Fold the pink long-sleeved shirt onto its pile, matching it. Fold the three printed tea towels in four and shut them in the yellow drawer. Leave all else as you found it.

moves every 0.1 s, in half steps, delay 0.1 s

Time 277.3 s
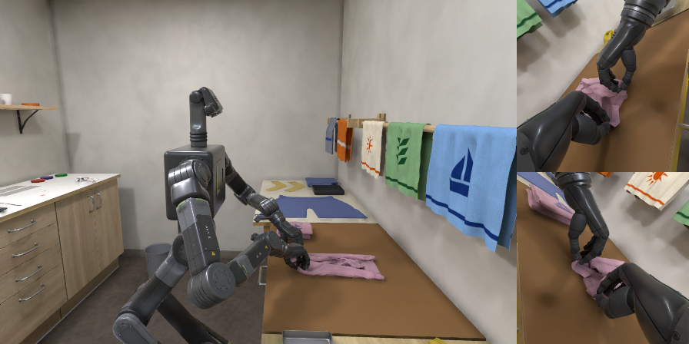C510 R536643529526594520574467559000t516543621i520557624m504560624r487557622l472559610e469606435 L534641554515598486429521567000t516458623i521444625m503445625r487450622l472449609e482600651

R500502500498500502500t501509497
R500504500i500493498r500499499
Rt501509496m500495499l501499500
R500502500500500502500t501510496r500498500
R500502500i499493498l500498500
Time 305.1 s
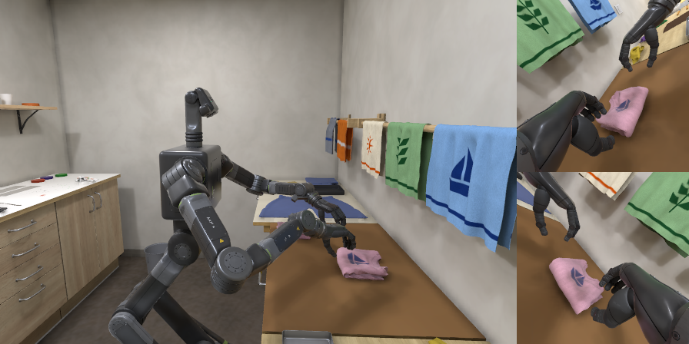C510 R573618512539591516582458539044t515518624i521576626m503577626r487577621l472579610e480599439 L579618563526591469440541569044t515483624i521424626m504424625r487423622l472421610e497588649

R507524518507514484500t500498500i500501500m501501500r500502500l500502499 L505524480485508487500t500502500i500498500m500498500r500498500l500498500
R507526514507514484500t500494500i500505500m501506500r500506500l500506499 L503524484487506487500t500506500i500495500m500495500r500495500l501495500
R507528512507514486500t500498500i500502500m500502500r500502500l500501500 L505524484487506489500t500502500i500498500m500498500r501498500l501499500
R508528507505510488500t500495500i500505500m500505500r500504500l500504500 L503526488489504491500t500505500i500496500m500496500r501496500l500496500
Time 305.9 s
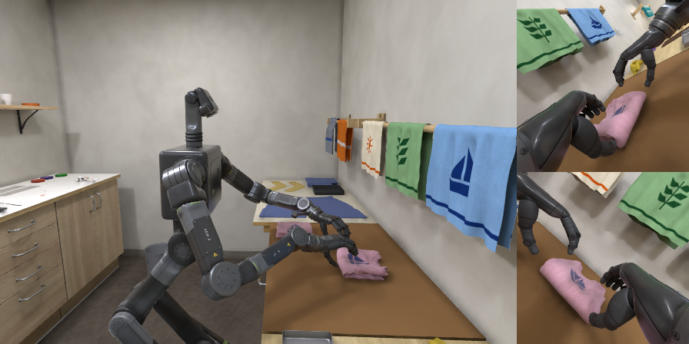C510 R577629518555582516578443524061t515509624i521585626m504585626r488585622l472587609e471614454 L581629556534582454451558566060t515491624i521416626m504415625r488415622l472412610e494597643

R508532501 L504532494
R508528501 L505526492
R508522501 L505520490
R508514503 L505514490
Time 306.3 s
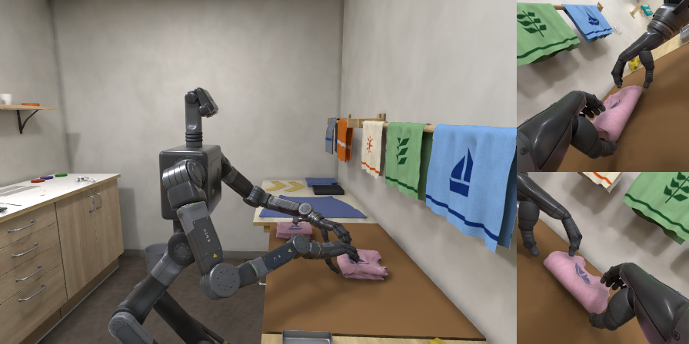C510 R579635518555582516578443524061t515509624i521585626m504585626r488585621l472587609e471616456 L582635555534582454452558566061t515491624i521415626m504415625r488415622l472412610e494601639

R508508503 L505510492
R506504502 L502504494
L500500496
hold
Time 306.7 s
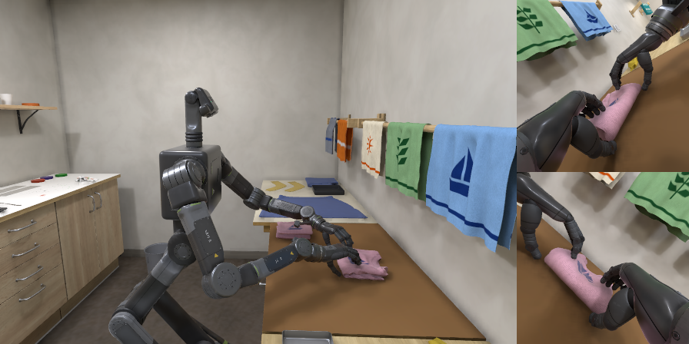C510 R580637519555582516578443524061t515509624i521585626m504585626r488585621l472587609e472616458 L583638553534582454452558566061t515491624i521415626m504415625r488415622l472412610e494602636

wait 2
R502500500t500502500m500499499r500498500l500498500 L500500496t501497500i500501500r500504500l500504500
R506500502t501508500i500497500m500498499r500496500l500496500 L504500494t501492500i500503500m500502500r500506500l500507500e508496497
R508502501t501515499i500493500m500496499 L503500492t501485499i499507500m500504500
R506500502t501515499i500492500m500496500r500496500l500496500 L504500494t501485499i499508500m500505500r500504500l500503499
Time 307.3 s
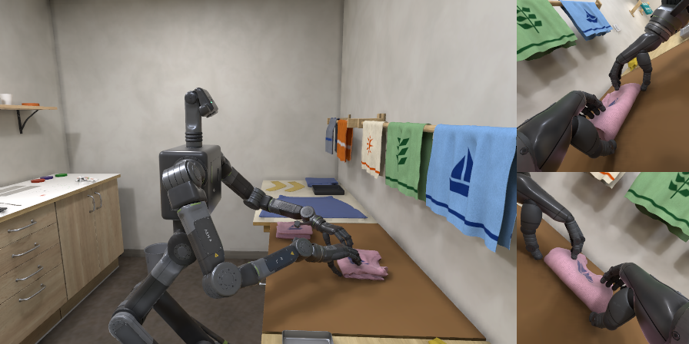C510 R581638519555582516579443524058t515511624i521585626m504584625r488583622l472585609e472616459 L584638553534582454452557566057t515488624i521416626m504416625r488418622l472417610e495602636

R504500502t501518497i500489499m500493500r500495500l500495500 L502500496t501481497i500511499m500508499r500504500l500504499
R502500502t499496501i500498500m500499501r500498500l500498500 L502500496t501482496i500512498m500509499r500506500l500506500
Rt499494501i500499500m500499500r500497500l500497500 L500500498t500488497i500510498m500509499r500507500l500507500
R500502500t500501500i500496500m500498500r500493500l500493500 L500502496t500496499r500507500l500506500
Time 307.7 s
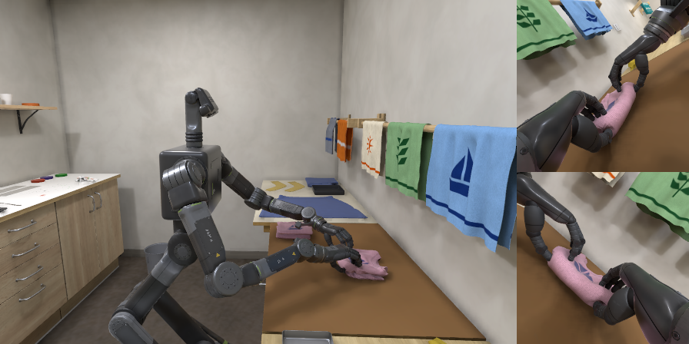C510 R582638519555582516578443524033t516528623i521574625m504578625r488578622l472580609e473616459 L584638552534582454452558566026t516467622i521428625m504424624r488424622l472423609e496602635

R500502500t501514497i500491499m500495499 Lt500504501i500501500m500502500r499503500l500503500
R502504500t502521495i500489498m500494499 L500502496t499509503i500498501m500500501l501500500
Rt501518495i500490498m500494499r500497500l500497500 L500502498t499512503i500497501r500499500l500498500
R500502500t501512496i500492498m500495499r500496500l500497500 L500504498t499507502i500499501m500501501r500501499l500501500
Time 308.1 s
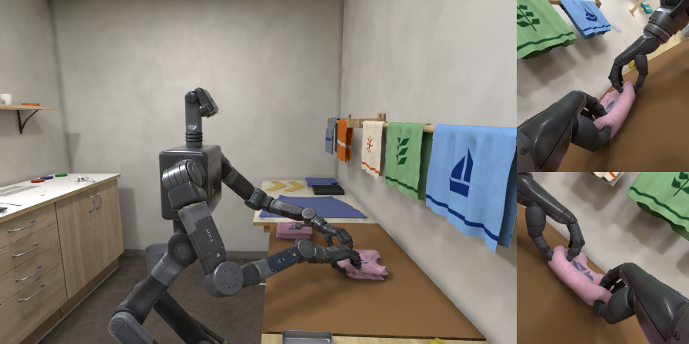C510 R583639519555582516579443524022t516534622i521567625m504575625r488572622l472573609e473616460 L585639551534582454452558566023t516468622i521431624m504429624r487430622l472428609e496602634

Rt500508498i500493499m500495500r500496500l500496500 Lt500499500m500501500r500504499l500504500
R500502500i499493498r500496500l500496500 L498502498t501488497i500505499m500502499
R500502500t501508497i499492498m500496499r500497500 L498502498t502480495i500509498m500504499r500503500l500503500
Rt501509497i499491498m500496499r500496500l500497500 Lt502480494i500510498m500505499r500502500l500502500
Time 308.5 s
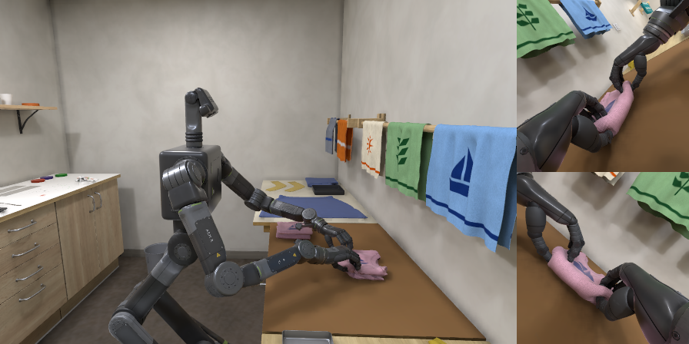C510 R583640519555582516578443524011t516541620i521564624m504569624r488567622l472569609e473616460 L585640551534582454452558566025t515471623i521431625m504430625r487432621l473430609e496603633

Rt500506499i500493499m500497500 L500500500i500509498m500505499r500502500l500502500
Rt500504499i500494499m500499500 Li500509498m500504499r500503500l500503500
Rt501510497i500491498m500497500r500498500l501498500 Lt501490496i500510497m500505499r500503500l500503500
R498500500t501511496i500490497m500496499r500498500l501497500 L498500498r500503500
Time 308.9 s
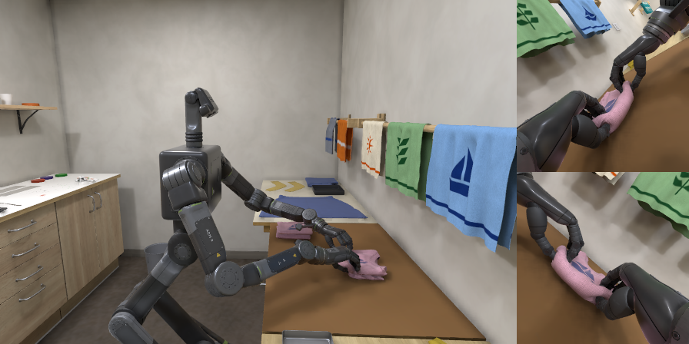C510 R583640519555582516578443524010t516540621i521564625m504567624r488564622l472566609e473617461 L585640551534582454452558566011t516459621i521434625m504433624r487435621l472433609e496603633

Rt501512495i500489497r500498500 Lt501489496i499510497
R500500500t501512495m500496499r500498500 Lm500504499l500501500
R500500500m500496499 Ll500501500
Rt501513495i499489496r500498500 L498500500t501488496i500511498m500504499r500502500
Ri499488497m500496499l500499500 Ll500501500
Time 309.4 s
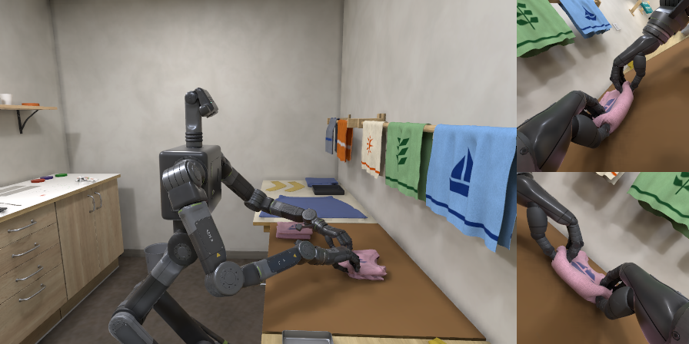C510 R583641519555582516578443524008t517541621i521563625m504566624r488562622l473563609e473617461 L585641551534582454452558566009t516459621i520435625m504435624r487437621l472435609e495603633

Li500512497m500505499l500501500
Rr500498499 L500500498t501487495r500502500l500502500
Rt501514495i500487496m500496499l500499500 Li499513496m500506498
R500500500m500495499 Lr500502500l500502500
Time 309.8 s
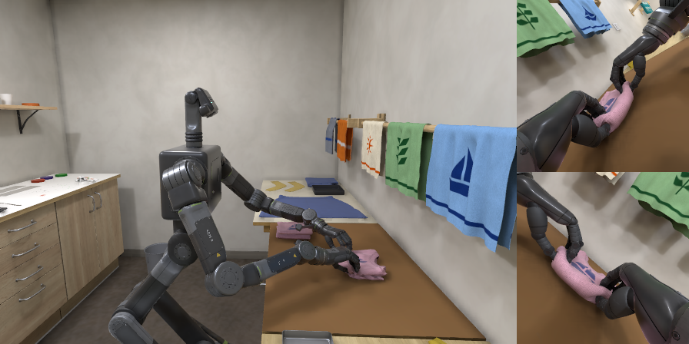C510 R583641519555582516578443524008t517541622i521563626m504565625r488561622l473562609e473617461 L585641551534582454452558566009t516459622i521435625m504435625r487438622l472437609e495604633

Rt501515494r500498500l500499500
Ri499487496l500499500
Ri499486496m500495498r500498500l500499500
Lt501486494
Rl500499500
Rt501516493i499486495
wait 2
R500492498 L500492500
R500484498 L500484500
